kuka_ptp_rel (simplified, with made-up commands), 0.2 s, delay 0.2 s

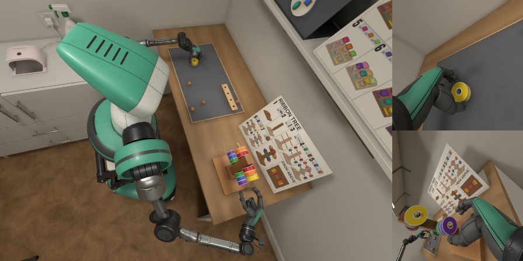R joints 10 44 26 74 124 -85 17, 466 -416 927, -2 100 4, 98 3 -20, 61, tips 15 9 124, 23 85 125, 6 85 125, -10 40 66, -22 39 59. L joints -2 67 14 108 49 -66 34, 496 481 844, 1 0 -100, -94 -35 -1, 47, tips 15 -15 124, 23 -77 125, 6 -77 125, -10 -40 60, -21 -40 54. Torso joints 202. Base. Camera 100 -411 1783, 24 37 -90, 95 -30 13

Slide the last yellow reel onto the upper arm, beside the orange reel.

R: PTP_REL {A1 -0.03, A2 0.01, A3 0.05, A4 0.10, A5 0.02, A6 0.02, A7 0.06}
R: GRIP(61.3)
L: PTP_REL {A1 2.44, A2 0.82, A3 -4.06, A4 5.62, A5 -1.11, A6 -2.06, A7 7.34}
L: GRIP(32.2)
L: SET_ring({ring_x 0.1, ring_y -0.9, ring_z -1.7})
L: SET_little({little_x -0.3, little_y -0.9, little_z -1.3})
